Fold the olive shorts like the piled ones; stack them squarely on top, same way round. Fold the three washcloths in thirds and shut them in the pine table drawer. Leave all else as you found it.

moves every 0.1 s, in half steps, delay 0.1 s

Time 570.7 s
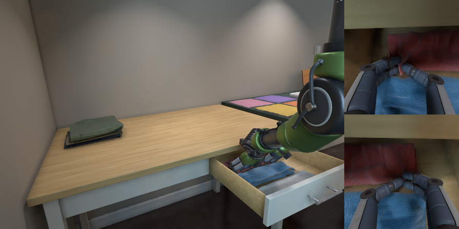C516 R611621458491579560590482539000t500496637i512509642m488507641e681525379 L568621439464579549591517539002t500508639i512490643m488489643e576525334

R499502498504500493500t500499503m500499502 L504504501496500507500t500498501i500503500m500503500
R498502499504500493500i500497500 L504504501496500507500t500497500i500505499m500504500
R498504499505500491500t500499502 L502504501495500509500
R498504499505500491500t500501501i500498501 L502504501495500509500t500495498i500507498m500507498
R498504499503500488500i500498500m500499501 L502504501495500511500t500491497i500510497m500510497
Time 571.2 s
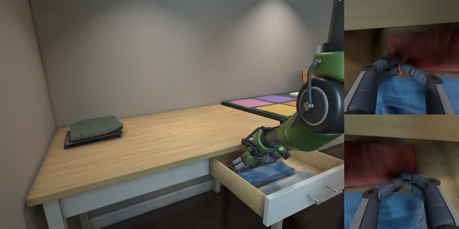C516 R611621457495578562589476538000t500495641i512507643m488507643e681525380 L568621439459579547589523538002t500508641i512490645m488488644e576525335

R500504500503500490500t500504499i500496499m500497500 L502504501495500511500t500489495i500512495m500512496
R500504500502500492500t500507497i500493497m500494499 L502504501495500509500t500484492i500515493m500516494
Rt500506497 Lt500483491i500516492m500517493
Rt500505498i500494498 Li500516493
Rt500503499i500496499m500496500 Lm500516493
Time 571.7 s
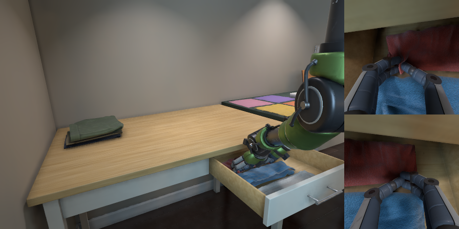C516 R611621457499577564588470537000t500498641i512505644m488505643e680525380 L569621439455577544588530538000t500507642i512490645m488489645e576525336

Rt500502499i500497499m500497500 Lt500484491
Rt500505498i500495498m500495499
R500504500t500513493i500488495m500489496 Lt500483491m500517493
Rt500516491i500486493m500486494 Li500517493
Rt500515491i500486493 Li500517492
Ri500486493m500486494
Rm500486494
Rt500514492
Ri500486493
hold
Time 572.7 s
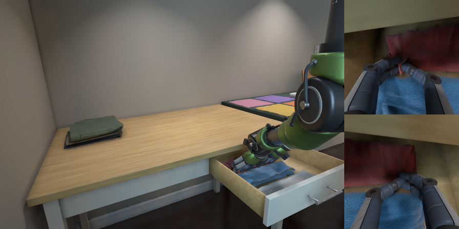C516 R611620458499577564588470537000t500501640i512503644m488504643e680525381 L569621439455577544588530538000t500507642i512491645m488489645e576525336

Rm500486494
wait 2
R501498498t500508496i500491496m500490497
R501492498t500495502i500502500m500501501
R501486498499500504500t500485505i500511503m500510503
R500482500495500509500t500487504i500509502m500509502
R501480502494502513500t500484503i500513502m500515502
R501482504494502515500t500494501i500506501m500506501
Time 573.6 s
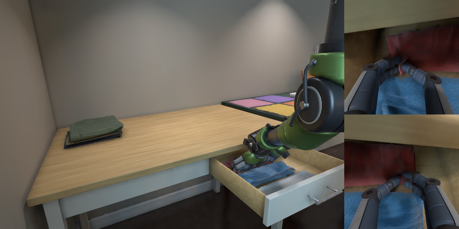C516 R611618457497578562589474538010t500486645i512513646m488513646e682525379 L569621439455577544588530538000t500507642i512491645m488489645e576525336

R503484505493502517500t500490500i500510500m500510500
R503488503493502517500t500496500i500505500m500503500
R503492503496502515500t500491500i500509500m500509500
R501498502
R501502504i500505500m500505500
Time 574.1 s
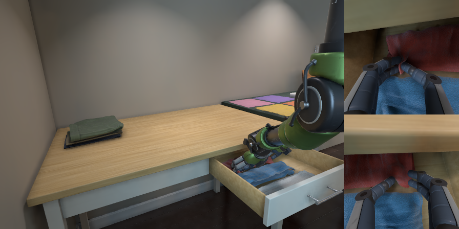C516 R611616458490580559591484537032t500475645i512524647m488524647e683525377 L569621439455577544588530538000t500507642i512491645m488489645e576525336

R499504504
hold
hold
hold
R498502499506506500500
R494504498512510501500
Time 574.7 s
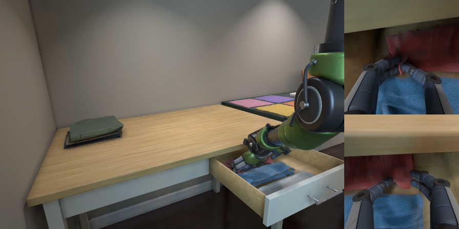C516 R611617459489580559592485537036t500473645i512526647m488526646e682525378 L569621439455577544588530538000t500507642i512491645m488489645e576525336

R492506498515514504500t500503499i500497499m500497499
R490508497517514505500t500501500i500498500m500498500
R492512498515512504500t500503500i500497500m500497500
R496514499t500507499i500495499m500495499
R498514499506504502500t500500501i500501500m500501500
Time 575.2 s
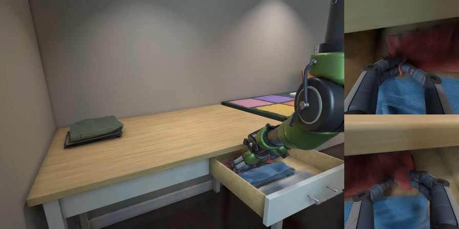C516 R609618459493573567595483528031t500475645i512524646m488524646e682525379 L569621439455577544588530538000t500507642i512491645m488489645e576525336

R500514500t500498501
Rt500495501i500503501m500503501
hold
Rt500495501
Rt500494501
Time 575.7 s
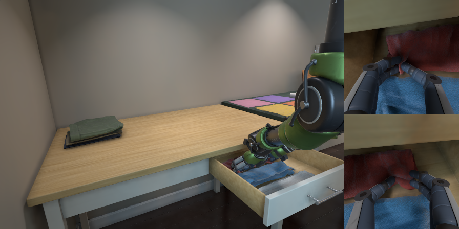C516 R609620459493572569595484526030t500477645i512525647m488525647e681525379 L569621439455577544588530538000t500507642i512491645m488489645e576525336

hold
Rt500493502
Rt500493502
Rt500493502
Rt500493502
R501506498497500503500
R501504498498500508500t500497501i500499500
Rt500503499i500496499m500496499
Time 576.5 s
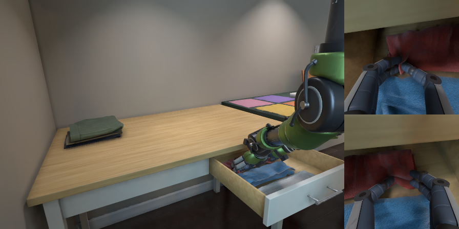C516 R609619459492572569595486526032t500475645i512525647m488525647e682525379 L569621439455577544588530538000t500507642i512491645m488489645e576525336

R501504498t500509497i500492498m500492498
R498504499t500516494i500487496m500487496
R496504499501500498500t500522491i500483494m500483494
R494502498501500496500t500519492i500485495m500484495
R494502498502500494500t500512496i500489497
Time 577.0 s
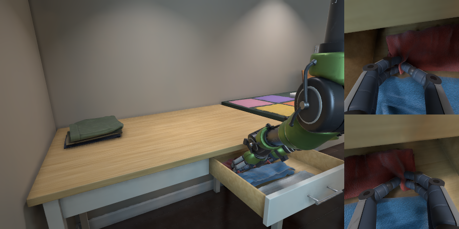C516 R609620459491572569596487526003t500492640i512511643m488513643e681525380 L569621439455577544588530538000t500507642i512491645m488489645e576525336

R496502499502500494500t500509497i500492498m500490498
R496502499502500494500t500511496i500491497m500489497
R496502499500500494500
R494502498500500492500t500514494i500489496m500486495
R494502498500500492500t500515492i500487495m500485494
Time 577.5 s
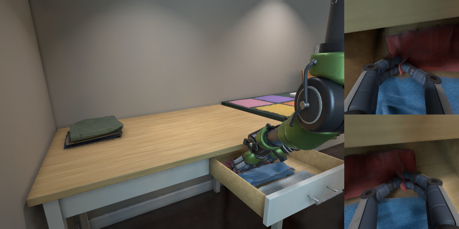C516 R608620459494572569595482526002t500492641i512510644m488513644e680525380 L569621439455577544588530538000t500507642i512491645m488489645e576525336

R496502499503500490500
Rt500514493
R498502499i500488495m500485494
Rt500513494m500486495
Rt500515493i500487495m500484495
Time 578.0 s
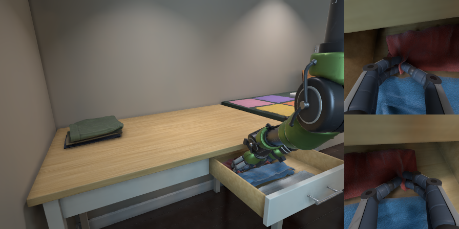C516 R608620459497571570594478526002t500492641i512510644m488513644e680525381 L569621439455577544588530538000t500507642i512491645m488489645e576525336

Rt500516492i500486494m500483494
Rt500517491i500485494
Rm500482492
hold
Rt500518490i500485493
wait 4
R501496498498498501500 L501498498501500498500
R501490496 L501492498501500496500
R504482495495498503500 L501484496502498494500
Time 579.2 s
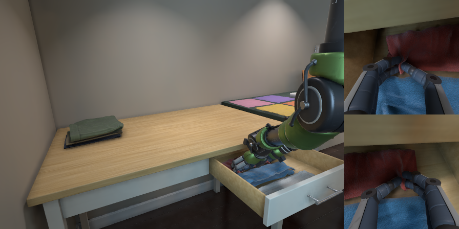C516 R607620459497572570594478527002t500492642i512509644m488512645e680525381 L569620439455578544588529538000t500507642i512491645m488490645e576525335

R504474493493498504500 L502472494503498490500t500482490m500517492
R505462491490496506500 L502462492503498488500
R505454489488496507500 L502454492504498487500
R505448489486494506500 L502448492502498484500
R507448491486494506500 L500448494502498484500
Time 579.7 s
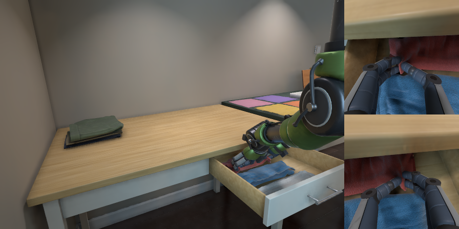C516 R608613457493576565594483530002t500492642i512509644m488512645e684525377 L569614438460580545589522540000t500507642i512491645m488490645e576525330

R507448491484494506500 L500448494500500484500
R506448493484494506500 L499448496500500484500
R506448493484494506500 L501446496499500483500
R505446495484496506500 L501446496499498483500
R505448495484496504500 L501446496498498485500
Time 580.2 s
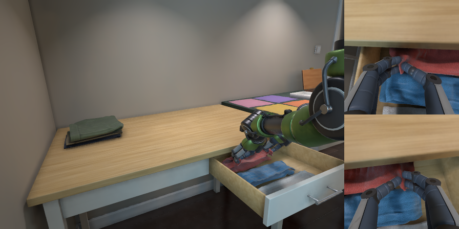C516 R609603456488582556593490535002t500492642i512509644m488512645e687524372 L569604438470584545591512540000t500507642i512491645m488490645e577524325

R505448495484496504500 L499448496498498485500
R505452497487496503500 L499452498499498487500
R505458497489498503500 L498458499499498489500
R502468499491498502500 L500466500
R502476499493500502500 L501474498500500494500
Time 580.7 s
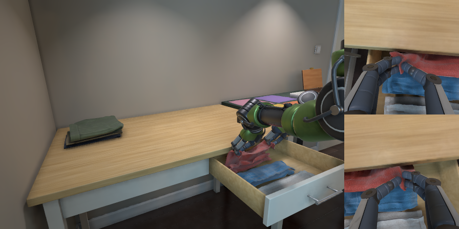C516 R610595455485587548593496537002t500491642i512509644m488512645e688524371 L569595437476587543591504541000t500507642i512491645m488490645e578524323

R501484498 L501484498
hold
hold
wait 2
R502492499498498499500 L501492498498500499500
R502486499496498501500 L501484498499500498500
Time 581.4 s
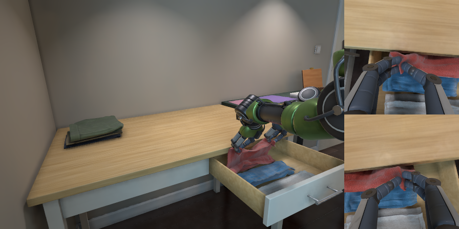C516 R610593455484587546593497537002t500491642i512509644m488512645e688524370 L569593437478587543591503541000t500507642i512491645m488490645e579524323

R502474501494498500500 L498474499497502495500
R501464502493498502500 L498464499495502495500
R503452503491498502500 L498452499494502492500
R503444503489498501500 L498444501492502492500
R505436504487498501500 L496438501493502490500
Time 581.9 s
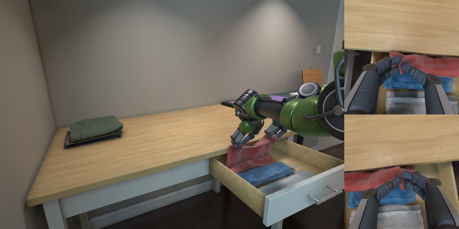C516 R610587455483589542592499539002t500491642i512509644m488512645e687524370 L569587437481589541592501540000t500507642i512491645m488490645e579524324

R505434505487498501500 L496434501493502490500
R505434505487498501500 L498434501492502492500
R505434505488498499500 L498434501492502492500
R505434504490498499500 L499434502491502493500
R505434504490498499500 L501434502492502492500
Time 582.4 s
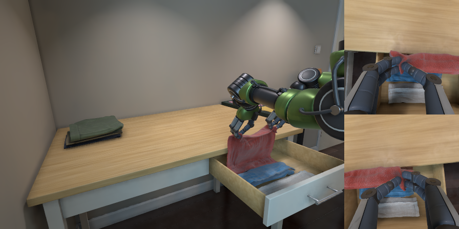C516 R611575456482592534592503540002t500491642i512509644m488512645e684524372 L568575438487592537592497538000t500507642i512491645m488490645e579524327

R507434504490498499500 L501432502493502494500
R507434506490498499500 L501434502493500494500
R507434504492498500500 L503434503493500494500
R507434504492500500500 L505434504493500494500
R509434505492500500500 L505434504493500494500
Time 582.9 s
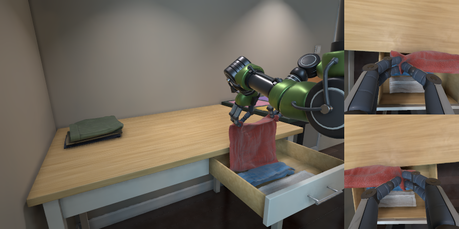C516 R612562457482594528591505541002t500491642i512509644m488512645e681525376 L569562439492594532592495538000t500507642i512491645m488490645e578525332

R509434505492500498500 L506436502493500496500
R509434505492500498500 L507434504495500496500
R509436505494500498500 L507436504495502496500
R509442505494500498500 L507440504495502496500
R507448504 L508448502
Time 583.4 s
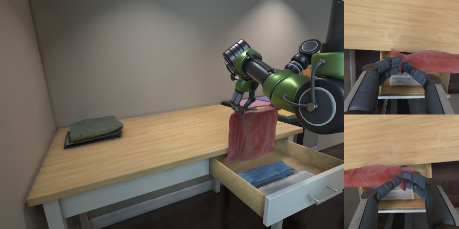C516 R614550458483596523591506541002t500491642i512509644m488512645e678525381 L570550440495596529592494538000t500507642i512491645m488490645e576525338

R506458502496498499500m500483493 L506460502497500497500
R506468502496498499500 L504468501
hold
L502488499498500499500
hold
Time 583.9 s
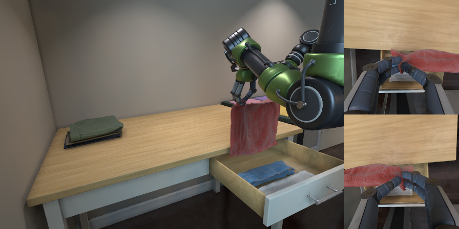C516 R615543459484596521591506541002t500491642i512509644m488511645e676525385 L571543440496596527592493538000t500507642i512491645m488490645e575525342

hold
R501498498
L501500498
hold
hold
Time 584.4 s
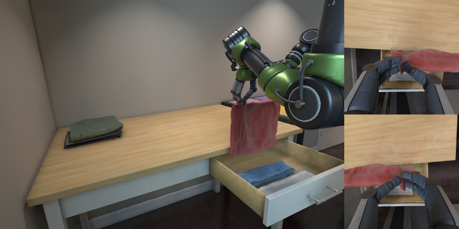C516 R615543459484596521591507541002t500491642i512509644m488511645e676525385 L571543440496596526592494537000t500507642i512491645m488490645e575525342

hold
hold
hold
hold
R502500501 L502500501
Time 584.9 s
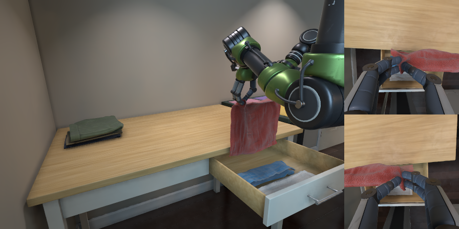C516 R615543459484596521591507541002t500491642i512509644m488511645e676525385 L571543440496596526592494537000t500507642i512491645m488490645e575525342

R506500502 L503500503
R509502507 L509502507
R510502509 L510502509
R510504515498500499500 L512504516498500499500
R511506522 L511506520
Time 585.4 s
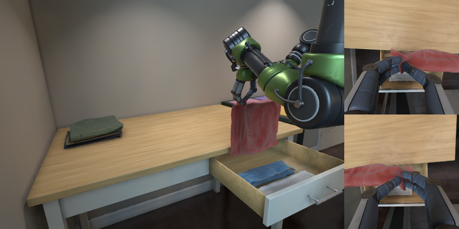C516 R616543460484596521591507541002t500491642i512509644m488511645e676525385 L572544441496596526592494538000t500507642i512491645m488490645e575525343

R506506529496500499500 L505506526497500497500
R501508534496502499500 L500506531497500497500
R494508538494500498500 L494508538495500496500
R487508540493500496500 L487508540493500496500
R484510541493500496500 L484510543493500496500
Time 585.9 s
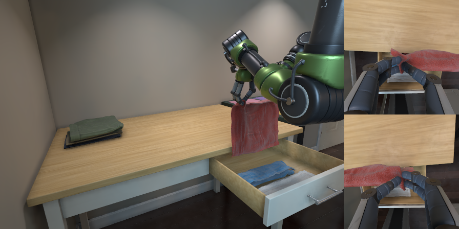C516 R616545466485597518591507541002t500491642i512509644m488511645e673525392 L572545447498597524592493538000t500507642i512491645m488490645e574524350

R482510543493500496500 L482512543493500496500
R482514541492500498500 L482514543493500496500
R482516541492500498500 L482516541492500498500
R483518539490500497500 L482518541492500498500
R483520539491500495500 L483520539490500497500
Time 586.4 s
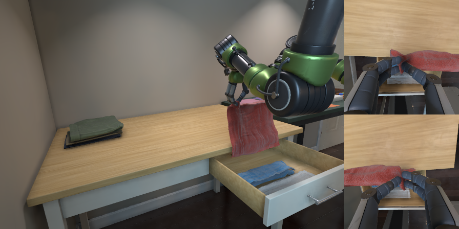C516 R613548475487598513591507541002t500491642i512509644m488511645e669523401 L569548456500598518592493538000t500507642i512491645m488490645e571523360

R483522539491500495500 L483522539491500495500
R483524537493500496500 L483524537491500495500
R483526537492500498500 L483526537493500496500
R483526537492500498500 L484528535493500496500
R486528536492500498500 L484526535493500496500
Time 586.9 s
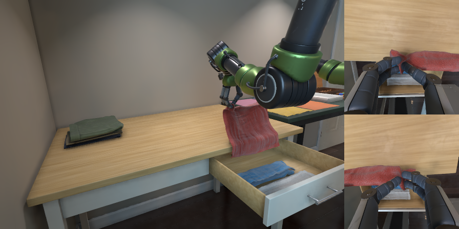C516 R609553482490599506591507540002t500491642i512509644m488511645e665520410 L565553463503599512592493538000t500507642i512491645m488490645e568520369

R486528536493500496500 L485528533492498498500
R486530534493500496500 L485530533492498498500
R485532533493500496500 L486532534492500498500
R485532531492500498500 L487532532493500496500
R485532531492500498500 L487532532493500496500
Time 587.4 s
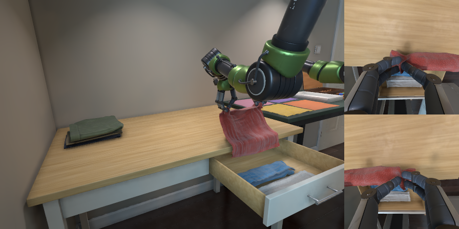C516 R606559489492600501592507540002t500491642i512509644m488511645e661517418 L562559470505600506592493539000t500507642i512491645m488490645e566516378

R488534530492500498500 L486534529495500496500
R488534528495502496500 L488536528495500496500
R489536526495500496500 L488536528494500498500
R489536526495500496500 L489536526494500498500
R489536524 L489534524494500498500
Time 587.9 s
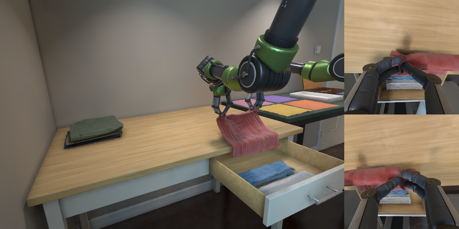C516 R604566495494600496592507539002t500491642i512508644m488511645e658513426 L560566476507600502592493539000t500507642i512491645m488490645e563512386

R492534523496500499500 L490532522
R493530517 L491530516
R494526513 L492526512
R495522509 L495522509
R496518507 L496518507
